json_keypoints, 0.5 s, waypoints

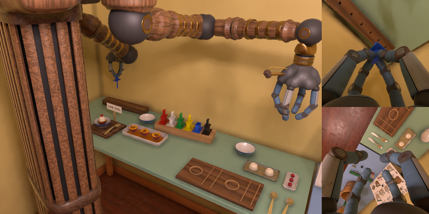R 554 -547 471, 0 0 -100, 100 9 0, 55, tips 0 -37 179, 27 0 179, 0 37 179, -27 0 179. L 577 731 264, 1 1 -100, -93 -38 -1, 17, tips 0 17 177, 12 0 178, 0 -19 178, -12 0 178. Base. Camera -350 -918 898, 57 70 -43, 78 -63 1
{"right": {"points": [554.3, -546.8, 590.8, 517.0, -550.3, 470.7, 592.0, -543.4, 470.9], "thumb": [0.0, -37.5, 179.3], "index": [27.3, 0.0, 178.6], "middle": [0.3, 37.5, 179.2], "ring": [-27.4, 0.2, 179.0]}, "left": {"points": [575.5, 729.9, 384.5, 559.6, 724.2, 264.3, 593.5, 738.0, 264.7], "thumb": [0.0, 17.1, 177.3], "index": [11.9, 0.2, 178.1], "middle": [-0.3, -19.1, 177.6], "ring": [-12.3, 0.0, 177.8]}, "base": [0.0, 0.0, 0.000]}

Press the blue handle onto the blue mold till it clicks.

{"right": {"points": [554.2, -546.9, 590.9, 517.0, -550.3, 470.9, 591.8, -543.4, 471.0], "index": [26.5, -0.2, 178.6], "middle": [0.3, 37.4, 179.2], "ring": [-27.6, 0.2, 179.1]}, "left": {"points": [623.4, 545.3, 429.0, 612.8, 540.6, 309.0, 632.8, 549.2, 308.9], "thumb": [0.0, -13.8, 154.6], "index": [-31.8, -0.4, 137.7], "middle": [-0.3, 24.7, 141.8], "ring": [31.3, 0.3, 138.3]}, "base": [0.1, 0.0, 0.000]}
